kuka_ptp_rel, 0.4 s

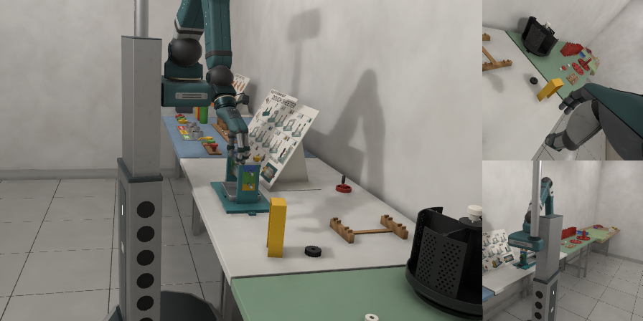R joints 88 31 134 -21 0, 89 -450 1064, 0 0 -100, 3 -100 0, 53, tips 15 13 124, 21 81 125, 4 81 125. Torso joints 849. Base. Camera -391 -1588 1389, 39 88 -26, 92 -38 6

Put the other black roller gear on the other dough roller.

PTP_REL {A1 -0.92, A2 0.65, A3 -3.59, A4 2.96, A5 -0.06}
GRIP(53.6)
